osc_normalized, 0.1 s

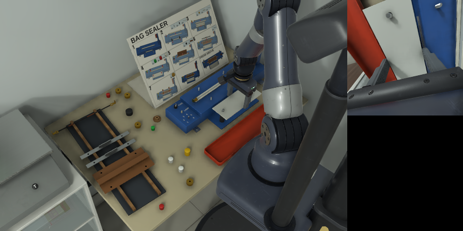R 341 -202 72, 1 0 -100, 99 -11 1, 74. Base. Camera -176 714 1185, 44 -47 -76, -73 -68 0

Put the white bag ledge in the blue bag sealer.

[-0.002, -0.002, -0.002, 0.000, 0.004, 0.006, -0.16, 0.000, 0.000, 0.000]
